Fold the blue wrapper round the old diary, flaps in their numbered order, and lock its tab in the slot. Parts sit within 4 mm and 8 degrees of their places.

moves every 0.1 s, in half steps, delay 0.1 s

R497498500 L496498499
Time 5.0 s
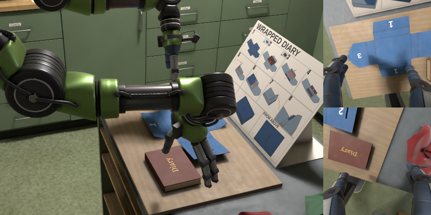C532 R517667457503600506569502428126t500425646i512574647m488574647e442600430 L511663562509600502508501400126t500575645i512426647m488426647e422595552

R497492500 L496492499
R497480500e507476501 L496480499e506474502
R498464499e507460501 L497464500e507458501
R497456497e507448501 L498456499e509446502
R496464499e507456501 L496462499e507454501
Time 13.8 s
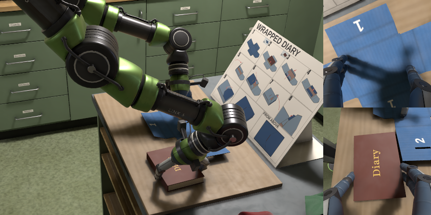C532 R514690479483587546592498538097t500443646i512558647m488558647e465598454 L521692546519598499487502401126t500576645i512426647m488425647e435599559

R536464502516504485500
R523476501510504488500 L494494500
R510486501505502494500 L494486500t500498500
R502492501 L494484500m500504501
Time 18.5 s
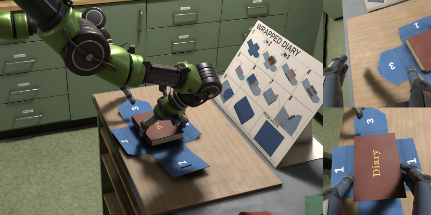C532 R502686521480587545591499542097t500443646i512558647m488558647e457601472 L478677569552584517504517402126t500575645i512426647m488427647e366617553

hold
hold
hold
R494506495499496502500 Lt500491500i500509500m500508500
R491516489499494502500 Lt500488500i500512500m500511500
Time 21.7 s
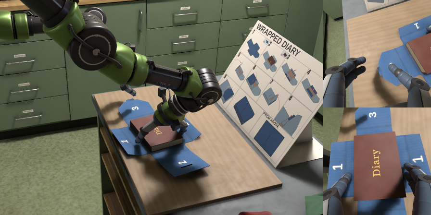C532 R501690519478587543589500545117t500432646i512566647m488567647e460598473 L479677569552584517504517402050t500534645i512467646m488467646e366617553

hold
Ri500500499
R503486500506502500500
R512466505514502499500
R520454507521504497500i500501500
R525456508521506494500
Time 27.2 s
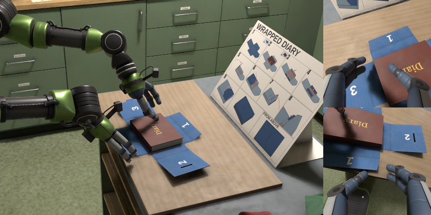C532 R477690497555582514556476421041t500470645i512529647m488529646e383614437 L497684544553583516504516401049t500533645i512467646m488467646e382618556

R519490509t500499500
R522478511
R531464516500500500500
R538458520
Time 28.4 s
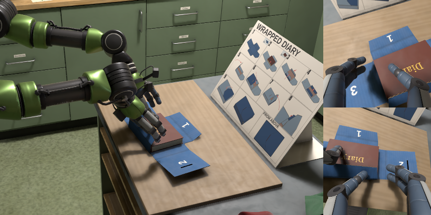C532 R497680507555582514556476421042t500470646i512529647m488529646e399618446 L497684544553583516504516401050t500534645i512467646m488467646e382618556

R506524502 L497504500
R503518500t500499500 L500494500
R498514499 L516476500499504502500
Rt500499499 L537458500492510501500t500505501
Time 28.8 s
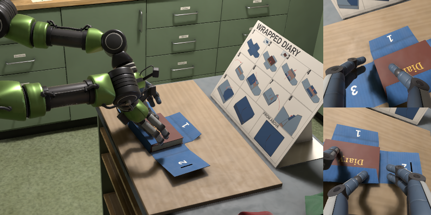C532 R498683508555582514556476421041t500471646i512529647m488529646e402618447 L497684544553583516504516401052t500536646i512467646m488467646e382618556

R497506497 L568462498483520498500t500499500
Rt500498500 L589482495473530498500t500496499
L602500492469536497500
Rt500498501 L603508491469536497500t500497499
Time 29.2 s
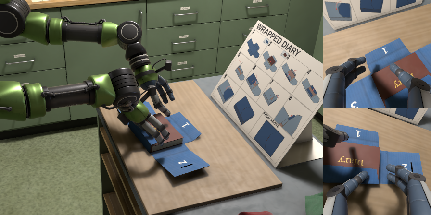C532 R498683508555582515556477421041t500471645i512529647m488529646e402618447 L508679543554584500491506401052t500536646i512467646m488467646e392617557

L582524494474528496500
L556540496481518497500
L527546497490510499500
Rt500497501 L510540498
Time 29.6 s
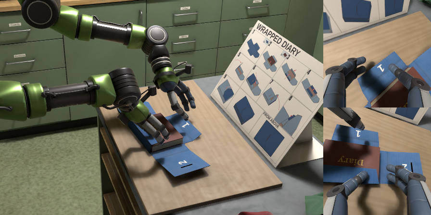C532 R499683508555582515556477421041t500471645i512529647m488529646e402618447 L522684542554582480476492403050t500535645i512467646m488467646e414611560

hold
L497512500
Rt500497501
hold
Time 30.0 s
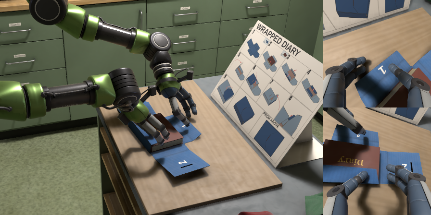C532 R499683508555582515556477421041t500470645i512529647m488529646e402618447 L523689542553582478475491404050t500534645i512467646m488467646e419608561

Rt500497502
hold
L496500499
Rt500496501 L494500498
L491502495
L490502494
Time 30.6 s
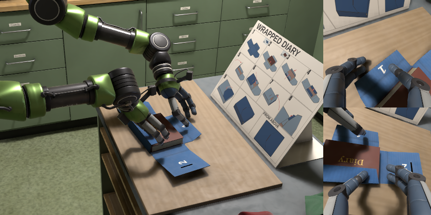C532 R498683508555582515556477421041t500471646i512529647m488529646e402618447 L522689541553582478475491404050t500534645i512467646m488467646e419608561

L485498493500502497500
L480488493500506497500
Rt500495500 L472476492500514500500
L467468490500520500500m500501500
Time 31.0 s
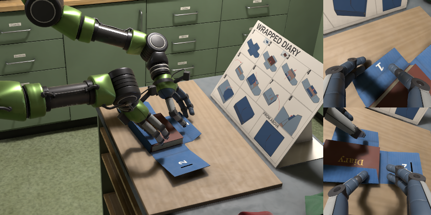C532 R498683508555582515556477421041t500471646i512529647m488529646e402618447 L520688540554581477473492404051t500534645i512467646m488465646e417610561

L457466489502528501500m500503500
L448466487503532500500
L441468489504538498500m500506500
L435472489505540497500m500507499
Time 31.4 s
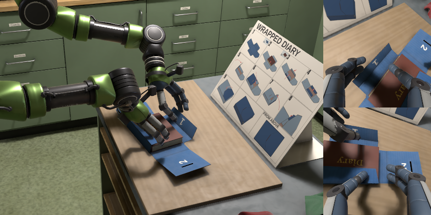C532 R499683508555582515556477421042t500470645i512529647m488529646e402618447 L513682538550582470457493410053t500534645i512467646m488463647e412612561

L433480492505542497500m500507499
L431488494507544495500m500506499
L433498498508546494500
L439506500509546492500m500503500
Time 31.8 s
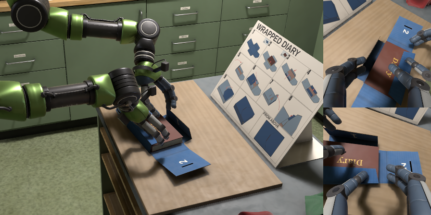C532 R499683508555582515556477421042t500470645i512529647m488529646e402618447 L502679537543582462436498423049t500534645i512467646m488469646e406614560

L451512502509540489500m500498500
L463520503509534489500
R497502497 L475524505508526491500m500497500
R495498496 L486526504507518492500
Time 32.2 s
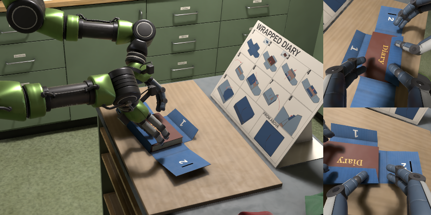C532 R499683508555582515556477421042t500470645i512529647m488529646e402618447 L494682538539581457421506440050t500534645i512467646m488468646e403615560

R497486482498498499500 L490520502504510495500
R500466457503492497500t500497501 L494512500
R507462424507484492500t500500501
R516476392512472486500t500503500
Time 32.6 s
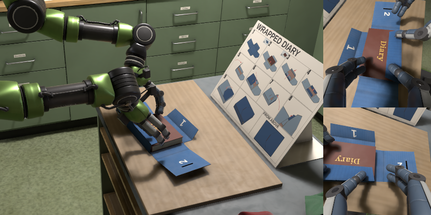C532 R499680504555582516558476422046t500466646i512529647m488529646e400618447 L493684538538581455417509445050t500534645i512467646m488467646e403614560

R523496372514464483500
R530508364517460480500 Lt500501501
R530518373517464483500
R530532389515470486500t500501499 Lt500502501
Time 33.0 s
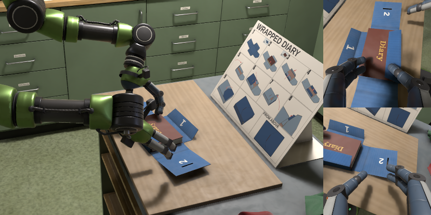C532 R503679483557574535571477433043t500469646i512529647m488529646e397618449 L492684538538581455417509445049t500533645i512467646m488467646e404614560

R526546417509480489500
R522554447
R512550474
R506534490
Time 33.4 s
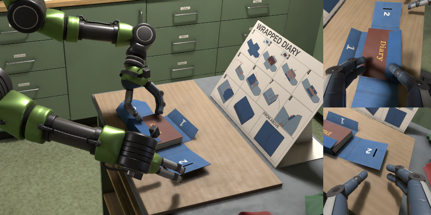C532 R507686470557568546577476440042t500470645i512529647m488529646e407618450 L493684538538581455417509445049t500533646i512467646m488467646e404614560

R500520497 Lt500502500
hold
hold
Lt500503501
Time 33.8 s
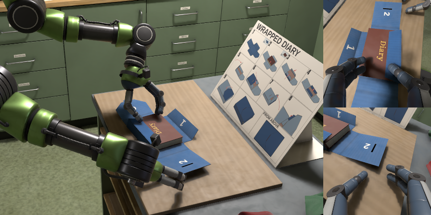C532 R508690469557568546576476440042t500470645i512529647m488529646e410618449 L493684538538581455417509445049t500533645i512467646m488467646e404614560

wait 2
R499470502
R498442506499500502500
R491426532496506505500
R482432561493514508500
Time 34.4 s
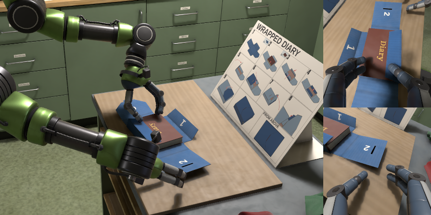C532 R508686469557569545576476440042t500470645i512529647m488529646e408618450 L493684538538581455417509445050t500534646i512467646m488467646e404614560

R473454596491522511500
R467474614488526511500
R465488626487528512500 Lt500503500
R465496626485528514500
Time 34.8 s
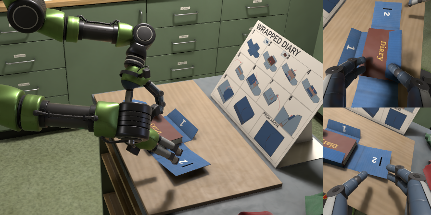C532 R505677482557574535571477434042t500470645i512529647m488529646e400618450 L493684538538581455417509445050t500534646i512467646m488467646e404614560

R466502622488528514500
R470508609490524512500
R479516577493516508500 Lt500503501
R488524542
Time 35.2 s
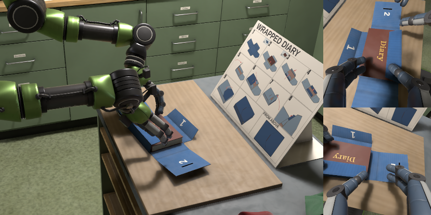C532 R499678502555581519561476425042t500470645i512529647m488529646e400618447 L493684538538581456417509445050t500534645i512467646m488467646e404614560

R495528515
R497526503 L496502499
R498520499 L500488500
R498514499500500500500 L504472501502498501500
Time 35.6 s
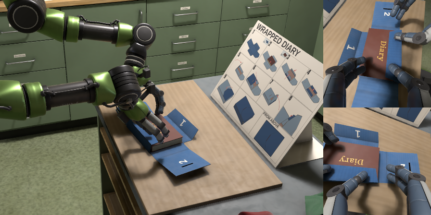C532 R498682508555582516559476423042t500470645i512529647m488529646e402618447 L493684538538581455417509445050t500534646i512467646m488467646e404614560

L522462505499486502500
L539462507495472503500t500499499
Rt500499501 L553476509493460505500t500498499
L559492508492454506500
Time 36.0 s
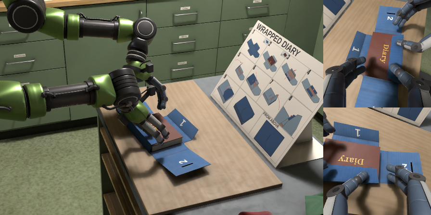C532 R498683508555582516559476423041t500471645i512529647m488529646e402618447 L496679539540581458421507439052t500536646i512467646m488467646e404614560

Rt500498501 L560502510489452506500t500499500
Rt500498501 L560504510489452506500
L560504510490450505500
Rt500498501 L559504508490450505500
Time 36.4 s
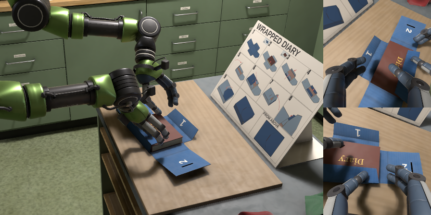C532 R498683508554582517559477423041t500471645i512529647m488529646e402618447 L506679540547581465440501420050t500535645i512467646m488467646e407613561

Rt500497501 L559506508490450505500
L557508507490454505500
L547524506493460505500
Rt500497501 L536542504495470503500
